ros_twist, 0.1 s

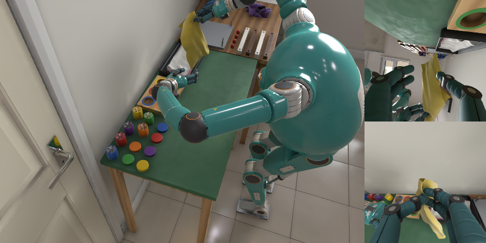R 497 -103 326, 84 12 -53, 10 -99 -7, 0, tips 0 -3 140, 12 4 143, -12 4 146. L 483 26 145, -18 -95 -26, 98 -16 -11, 44, tips 0 31 145, 12 -30 147, -12 -30 146. Base. Camera 181 1010 1009, 21 -62 -76, -94 -33 1

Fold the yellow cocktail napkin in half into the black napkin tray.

right_twist: {linear: {x: -0.017, y: 0.022, z: 0.004}, angular: {x: 0.00, y: 0.00, z: 0.11}}
right_gripper: {position: 0.000}
right_thumb: {thumb_x: 0.000, thumb_y: 0.000, thumb_z: 0.000}
right_index: {index_x: 0.000, index_y: 0.000, index_z: 0.000}
right_middle: {middle_x: 0.000, middle_y: 0.000, middle_z: 0.000}
left_twist: {linear: {x: 0.031, y: -0.005, z: -0.025}, angular: {x: -0.08, y: -0.08, z: -0.50}}
left_gripper: {position: 0.044}
left_thumb: {thumb_x: 0.000, thumb_y: 0.000, thumb_z: 0.000}
left_index: {index_x: 0.000, index_y: 0.000, index_z: 0.000}
left_middle: {middle_x: 0.000, middle_y: 0.000, middle_z: 0.000}
cmd_vel: {linear: {x: 0.000, y: 0.000}, angular: {z: 0.00}}
